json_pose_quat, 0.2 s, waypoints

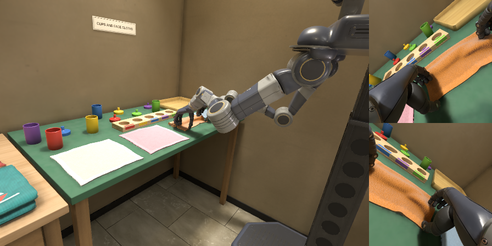R 658 -100 26, 30 5 -95, 95 0 30, 47, tips 15 17 124, 21 79 125, 4 80 125, -13 80 122, -27 82 109. L 638 101 26, 6 -4 -100, -100 0 -6, 55, tips 15 -12 124, 21 -81 125, 4 -81 125, -13 -82 122, -27 -85 109. Base. Camera -43 961 417, 59 -74 -33, -77 -64 7
{"right": {"position": [0.658, -0.100, 0.026], "rotation": [0.093, 0.696, 0.701, 0.124], "gripper": 0.047, "thumb": [0.015, 0.017, 0.124], "index": [0.021, 0.079, 0.125], "middle": [0.004, 0.080, 0.125], "ring": [-0.013, 0.080, 0.122], "little": [-0.027, 0.082, 0.109]}, "left": {"position": [0.638, 0.101, 0.026], "rotation": [0.006, -0.707, 0.707, -0.036], "gripper": 0.055, "thumb": [0.015, -0.012, 0.124], "index": [0.021, -0.081, 0.125], "middle": [0.004, -0.081, 0.125], "ring": [-0.013, -0.082, 0.122], "little": [-0.027, -0.085, 0.109]}, "base": [0.000, 0.000, 0.000]}

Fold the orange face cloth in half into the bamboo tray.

{"right": {"position": [0.649, -0.100, 0.023], "rotation": [0.071, 0.699, 0.704, 0.103], "gripper": 0.052, "thumb": [0.014, 0.013, 0.124]}, "left": {"middle": [0.004, -0.082, 0.125]}}
